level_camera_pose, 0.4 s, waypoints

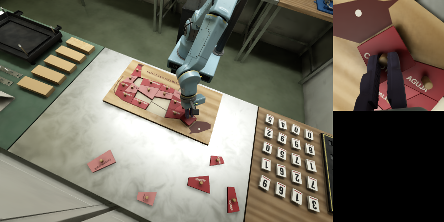R 168 637 335, 18 89 -42, -91 -1 -40, 10. Base. Camera 697, 9 87 48, 99 -10 0
R542659334518589458409499460010 B500500500

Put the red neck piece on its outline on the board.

R542660334518589458409500460000
